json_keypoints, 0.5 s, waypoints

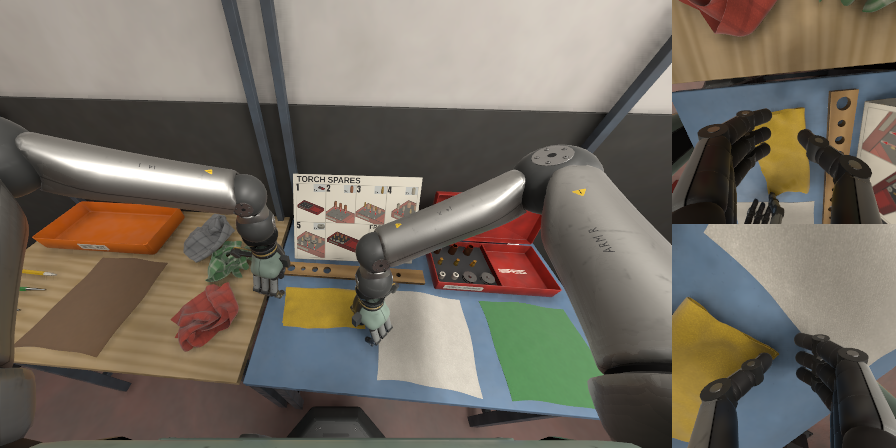R 373 -88 28, -4 -4 -100, -74 -67 6, 26, tips 0 -23 145, 23 21 146, 0 21 147, -23 21 147. L 463 166 112, 1 1 -100, 97 -25 0, 30, tips 0 25 145, 23 -23 147, 0 -23 147, -23 -23 147. Base. Head 0 45. Camera 137 1 671, 70 0 -71, 0 -100 0
{"right": {"points": [378.7, -82.7, 147.3, 390.5, -72.6, 26.1, 356.2, -103.3, 28.9], "thumb": [0.0, -22.7, 145.3], "index": [23.0, 20.6, 146.3], "middle": [0.0, 21.1, 146.5], "ring": [-23.0, 20.9, 146.8]}, "left": {"points": [462.4, 164.8, 231.7, 487.3, 159.4, 111.8, 438.9, 171.7, 111.6], "thumb": [0.0, 24.9, 144.5], "index": [23.0, -22.6, 146.6], "middle": [0.0, -22.7, 146.6], "ring": [-23.0, -22.6, 146.8]}, "base": [0.0, 0.0, 0.000], "head": [0.000, 0.785]}

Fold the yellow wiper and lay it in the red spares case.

{"right": {"points": [375.0, -86.2, 152.2, 379.8, -82.2, 30.1, 344.3, -111.6, 36.7], "thumb": [0.0, -22.8, 145.2], "index": [23.0, 20.9, 146.4], "middle": [0.0, 21.3, 146.5], "ring": [-23.0, 20.8, 146.9]}, "left": {"points": [462.4, 164.9, 231.7, 487.6, 159.5, 111.8, 438.6, 171.9, 111.6], "thumb": [0.0, 25.0, 144.5], "index": [23.0, -22.4, 146.7], "middle": [0.0, -23.1, 146.6], "ring": [-23.0, -23.0, 146.9]}}
